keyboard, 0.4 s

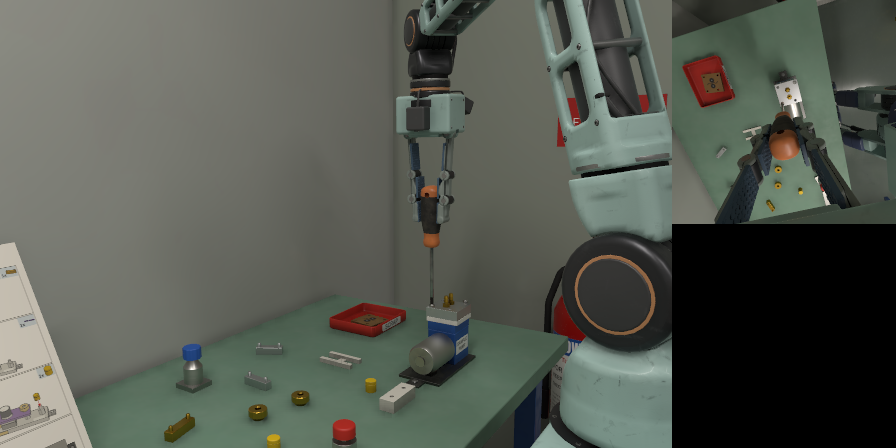R 153 137 969, 1 100 0, 80 -1 -60, 30. Base. Camera 402, 0 16 99, 100 2 0

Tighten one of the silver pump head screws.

> d3 r12 s1 q11 j1 x9
